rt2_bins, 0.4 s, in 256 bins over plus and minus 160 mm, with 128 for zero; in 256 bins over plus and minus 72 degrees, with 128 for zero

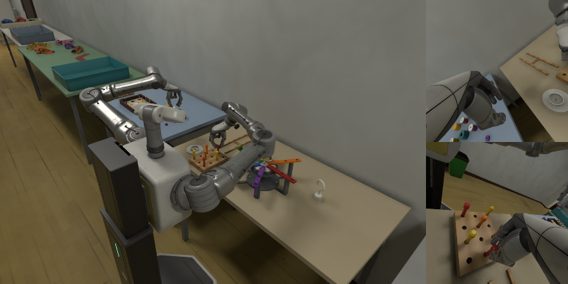R 538 201 88, 0 0 -100, -70 71 0, 11, tips 16 36 135, 25 64 136, 6 63 136, -11 43 68. L 472 522 247, 0 0 -100, -100 4 0, 28, tips 15 -28 134, 26 -73 136, 7 -73 135, -11 -43 71. Base. Camera -362 -841 952, 54 66 -52, 77 -64 -1

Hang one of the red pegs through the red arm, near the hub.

0 128 128 130 128 128 128 255 129 129 128 128 128 128 128 127 128 128 128 128 128 128 128 128 128 128 185 128 128 128 128 128 128 128 128 128 128 128 128 128 128 128
